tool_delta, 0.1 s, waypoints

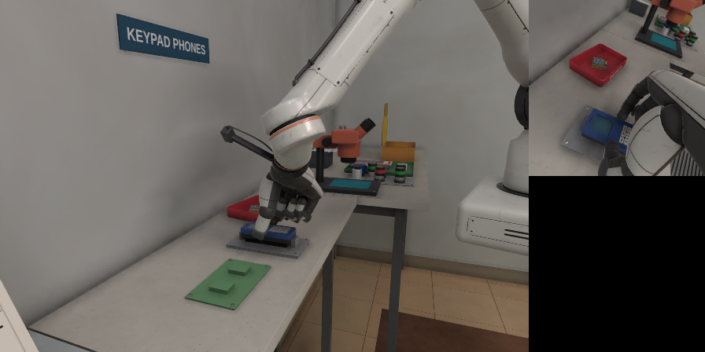R 3 281 721, -29 95 11, 38 0 93, 25, tips 25 34 155, 24 96 156, 9 64 89, -15 61 79, -31 59 72. Base. Camera 1070, 0 21 98, 100 2 0

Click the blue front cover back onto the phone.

R500500499500500502484t500505499i501495500m500500500r500500500l501500500 B499500500
